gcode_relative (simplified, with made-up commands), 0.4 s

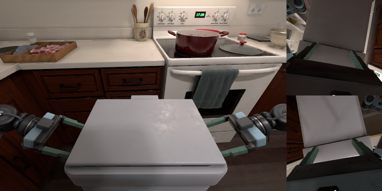R 522 -262 793, -1 88 -48, -100 -1 0, 108. L 519 251 792, 0 -87 -48, 100 0 0, 108. Base. Head 0 35. Camera 245 0 1177, 82 0 -58, 0 -100 0

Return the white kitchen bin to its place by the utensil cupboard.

T1 G91 G1 X-8.9 Y-12.4 Z62.4 A-11.0 B0.4 C-0.1 S108.1
T2 G91 G1 X-8.9 Y12.9 Z62.3 A10.6 B0.3 C-0.3 S107.6
